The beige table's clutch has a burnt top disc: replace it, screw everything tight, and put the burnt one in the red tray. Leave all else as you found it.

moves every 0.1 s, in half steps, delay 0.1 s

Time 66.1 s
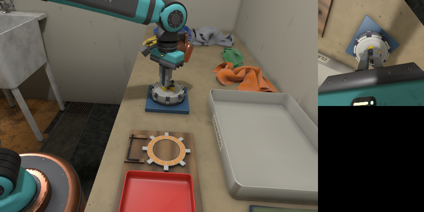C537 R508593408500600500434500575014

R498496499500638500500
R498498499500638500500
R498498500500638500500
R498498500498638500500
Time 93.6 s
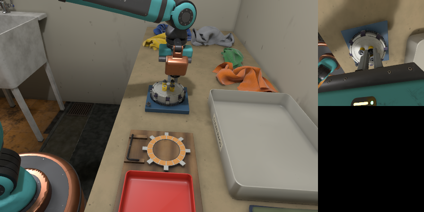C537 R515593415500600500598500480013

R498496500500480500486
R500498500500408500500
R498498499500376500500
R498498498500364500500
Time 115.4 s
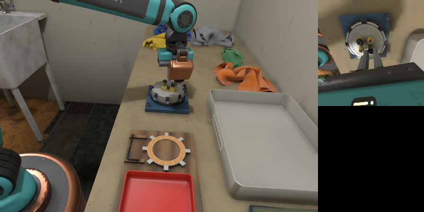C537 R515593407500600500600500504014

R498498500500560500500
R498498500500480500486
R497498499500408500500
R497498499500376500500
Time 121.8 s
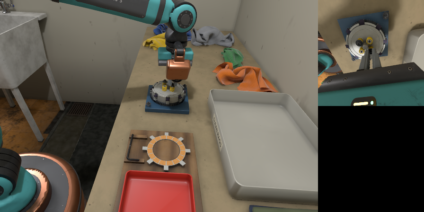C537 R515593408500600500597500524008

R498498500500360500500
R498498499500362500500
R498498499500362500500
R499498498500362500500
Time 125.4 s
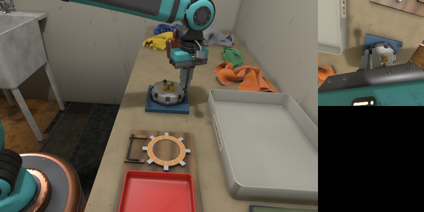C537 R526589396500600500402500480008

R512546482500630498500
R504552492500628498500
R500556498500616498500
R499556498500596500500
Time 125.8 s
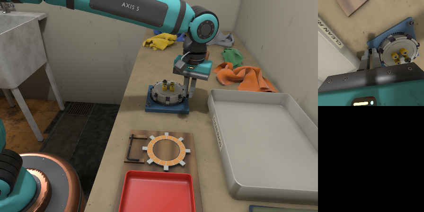C537 R528596393500600500410500544008

R497550499500560500500
R497538500500530500500
R497522500
R499510501500502500510
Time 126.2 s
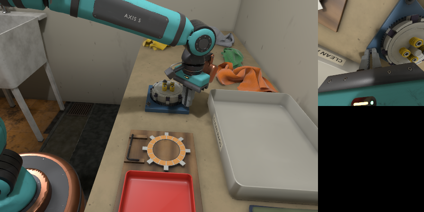C537 R528605393500600500431500572008

R499500501500500500505
hold
hold
R499498499
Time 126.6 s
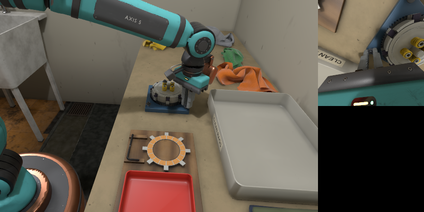C537 R528606393500600500431500572013

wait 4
R497474500500510500500
R499450501500526500500
R499434501500564500500
R497436500498600499500
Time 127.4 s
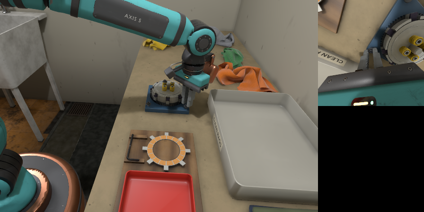C537 R528603393500600500435500576013

R494442505498626499500
R488448512500634500500
R478458521500634500500
R472470530500632500500
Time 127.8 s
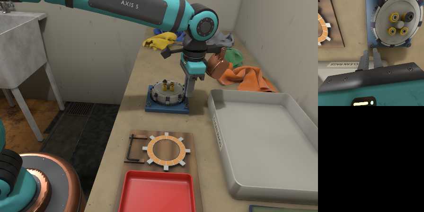C537 R527593394500600500493500600013

R466484535500630500500
R464494537500630500500
R463498540500630500500
R463500540500632500500
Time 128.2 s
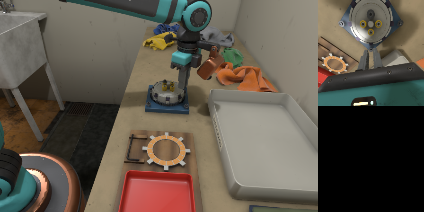C537 R522590399500600500565500576013

R463500540500632500500
R462502539499630502500
R463500539499630502500
R462500539500630500500
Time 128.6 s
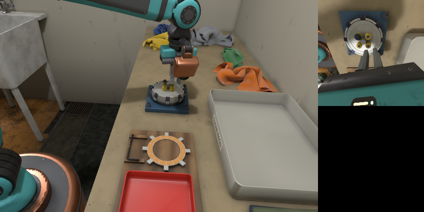C537 R515590407500600500600500500013

R463500538500628500500
R465500535500624500500
R472500528501600502500
R482500516501562502500
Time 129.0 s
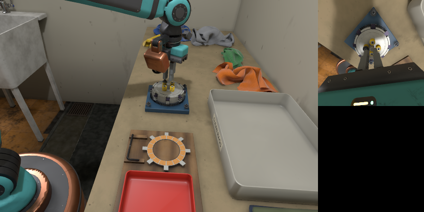C537 R510590413500600499574499432013

R492498506
hold
hold
hold
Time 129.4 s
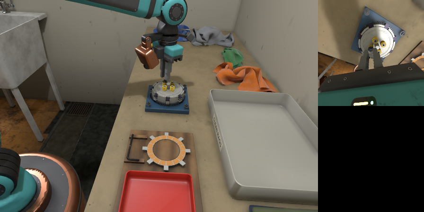C537 R508590415500600500560500420013

R498504499
R498510499
R498514499
R498512499
R498508499
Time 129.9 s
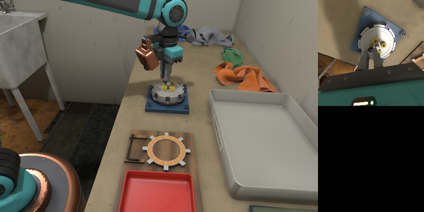C537 R508592415499600500560500420013

R498506499501492498487
R500502500501454498500
R498500499501412498500
R498500499500378500500
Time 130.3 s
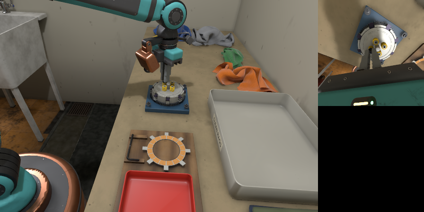C537 R508593415500600500565500424008

R500500500499364498500
R500500500499360498500
R498500501499360498500
R498500500500362500500
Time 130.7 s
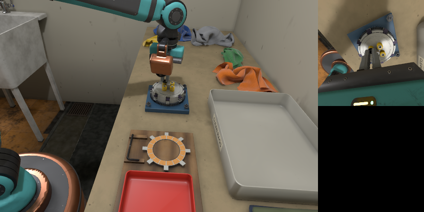C537 R508593415500600500599500488008

R498500500500362500500
R498500499500362500500
R498500499501360498500
R498500499501360498500
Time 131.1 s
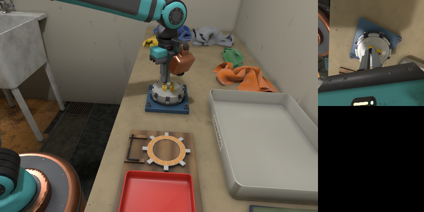C537 R508593415500600500578501563008

R499500498502360499500
R497500499500362500500
R498500499500362500500
R498500500500360500500
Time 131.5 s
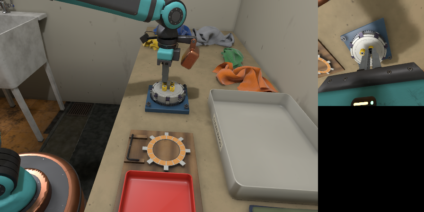C537 R508593415500600500508500600008

R498500500500360500500
R498500499500360500500
R498500499502362501500
R499500499501360501500
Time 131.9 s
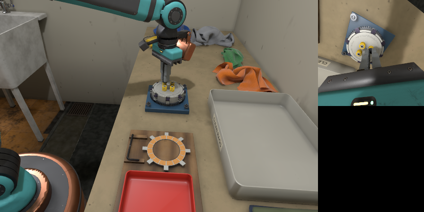C537 R508593415501600500433501574008

R499500498500360500500
R497500499500360500500
R498500499500362500500
R498500498500362500500
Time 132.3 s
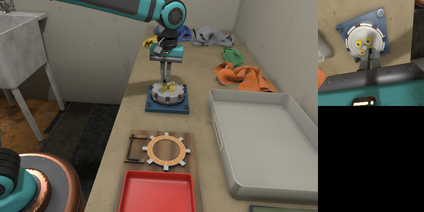C537 R508593415500600500400500502008

R498500498500362500500
R498500499500360500500
R498500499498360499500
R499500499499360499500
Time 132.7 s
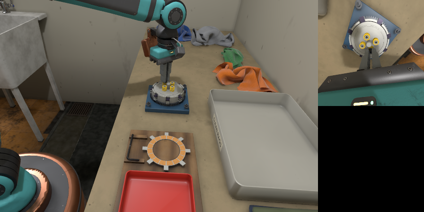C537 R508593415500600501429500430008

R499500498500360500500
R499500498500382500500
R500500498498424500500
hold
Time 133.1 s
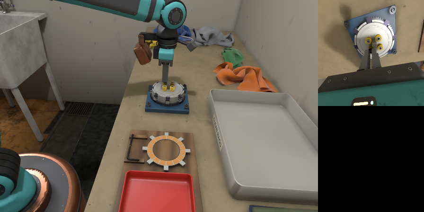C537 R508593415500600501500501400008

hold
hold
hold
R498498500500500500500
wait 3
R498498498500544500510
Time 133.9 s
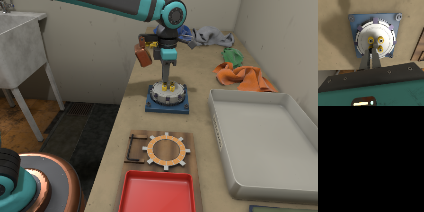C537 R508593415500600500515500401008

R500500500500590500506
R500500500500626500500
R500500500500636500500
R498498499500638500500
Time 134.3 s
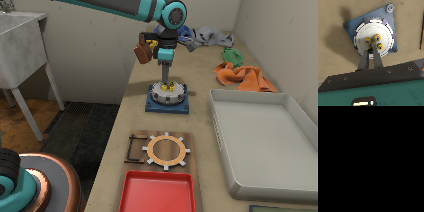C537 R508593415500600500476500403014

R497498499500638500500
R497498500500638500500
R498498499500638500500
R498498499500638500500
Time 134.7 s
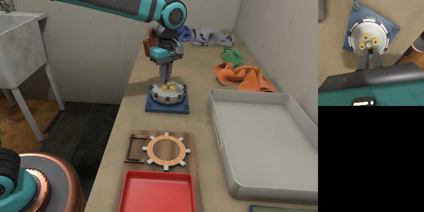C537 R508594415499600500413499451014

R499498497501638498500
R498498500500638498500
R498496498500638498500
R498496501500640500500
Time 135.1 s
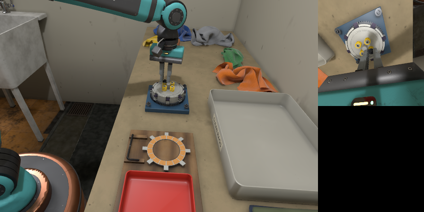C537 R508594415500600500408500539014

R497498499500640500500
R499498498500638500500
R498498499500638500500
R498496499500638500500
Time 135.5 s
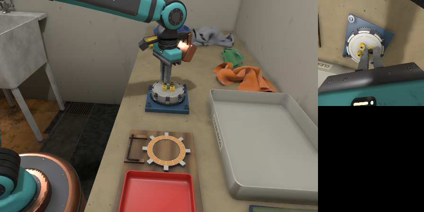C537 R508594415500600500456500590014

R498498499500638500500
R498498500500638500500
R498498500498638500500
R498498501498638501500
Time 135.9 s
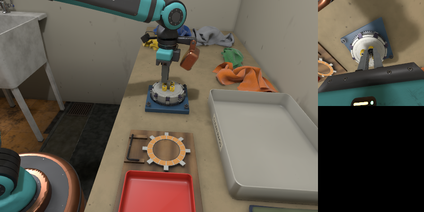C537 R508594415500600500544500590014

R500498500498638501500
R499498499500638500500
R498498499500638500500
R498496499500636500500
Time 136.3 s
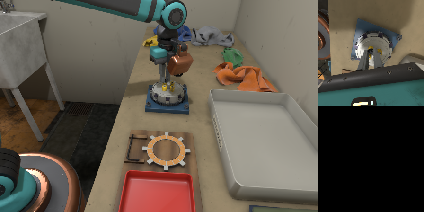C537 R508594415500600500592500540014

R498496500500626500500
R498498500500562500500
R498498498500480500486
R499498498500410500500
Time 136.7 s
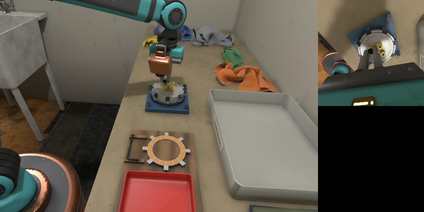C537 R508593415500600500596500471014

R500498498500376500500
R498498500500364500500
R498498500500360500500
R498498499500360500500
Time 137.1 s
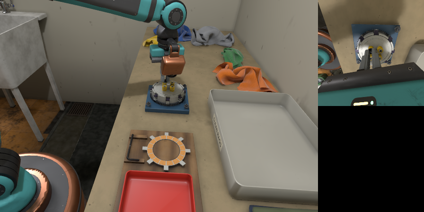C537 R508593415500600500595500530008

R498498499500360500500
R498498499500362500500
R499498498502362499500
R497498499502362499500
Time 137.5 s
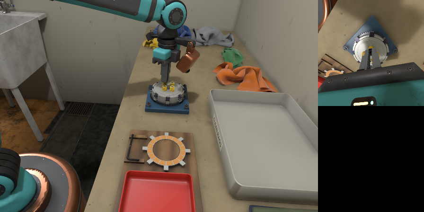C537 R508593415500600500543500590008

R498498499500362500500
R498498500500362500500
R498498500500362500500
R498498499500362500500
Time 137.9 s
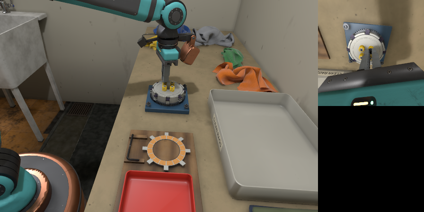C537 R508593415500600500465500594008

R498498499500362500500
R499498499500362500500
R499498498500360500500
R499498498500360500500
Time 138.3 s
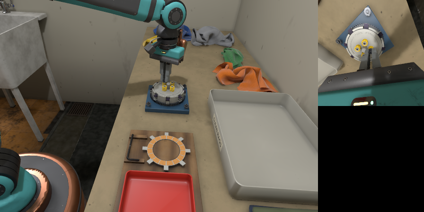C537 R508593415500600500404500529008

R498498498500362500500
R498498500500362500500
R498498500500362500500
R498498499500362500500
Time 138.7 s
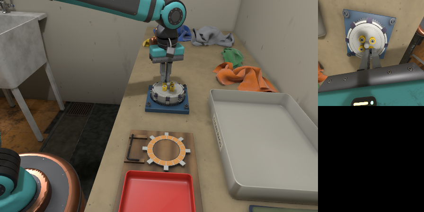C537 R508593415500600500409500459008

R498498499500362500500
R499498499500362500500
R499498498500362500500
R499498498500388500500
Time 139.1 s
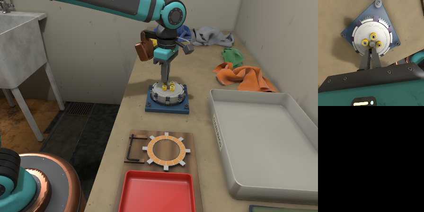C537 R508593415500600500476500403008

R498498498500432500500
hold
R498498500
hold
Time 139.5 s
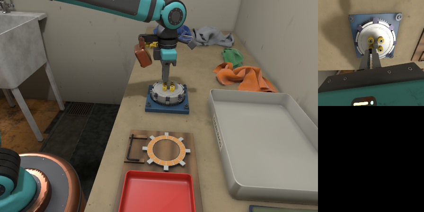C537 R508593415500600500516500401008

hold
R498498500500546500510
R498498500500590500506
R498498500500626500500
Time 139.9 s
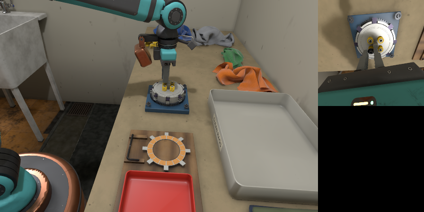C537 R508593415500600500495500400015

R500498498500636500500
R500498498500638500500
R499498498500640500500
R497498500500638500500
